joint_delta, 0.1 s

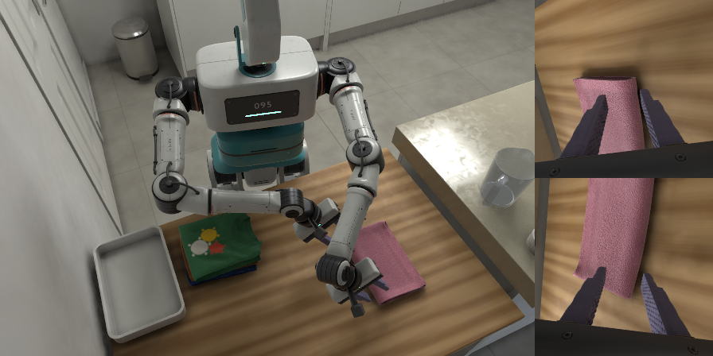R joints 81 8 -95 90 -96 46 72, 427 186 876, 5 62 -79, 17 -78 -60, 51. L joints 88 1 -111 36 -99 100 46, 594 224 868, -8 56 -83, 18 -81 -56, 47. Torso joints 338. Base. Camera 1022 -119 1952, -62 9 -78, 17 99 -2

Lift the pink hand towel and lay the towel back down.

R489510503500510492479500 L481446482421488515479503 B500500500
